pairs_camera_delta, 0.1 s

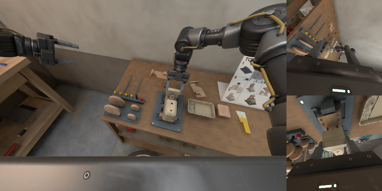R 178 -26 619, -13 89 43, 97 21 -14, 67. L -318 -189 488, 75 -6 66, 44 -70 -56, 71. Base. Head 0 55. Camera 1412, 0 -57 -82

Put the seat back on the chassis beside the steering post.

R: position x=+0 y=+2 z=+3 rotation rx=-0.5 ry=-0.3 rz=-0.4 grip=-11 | L: position x=+0 y=+0 z=+0 | base forward=+0 left=+0 turn_left=+0.0
